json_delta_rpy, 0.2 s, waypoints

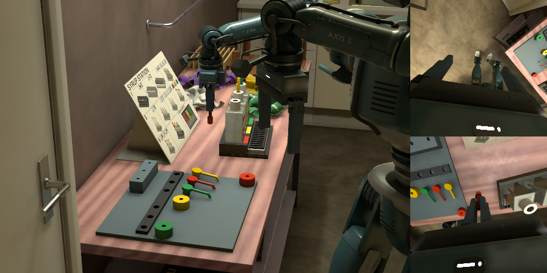R 285 -584 198, 0 0 -100, -49 -87 0, 9. L 436 202 438, 0 0 -100, 0 -100 0, 110. Base. Camera 909 1178 884, -30 -87 -39, -95 33 0

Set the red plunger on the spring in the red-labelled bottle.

{"right": {"position": {"x": -39.3, "y": -27.5, "z": 20.3}, "rotation": {"roll": 0.0, "pitch": 0.3, "yaw": 0.0}, "grip": 0.07}, "left": {"position": {"x": 0.0, "y": -0.1, "z": -0.1}}}
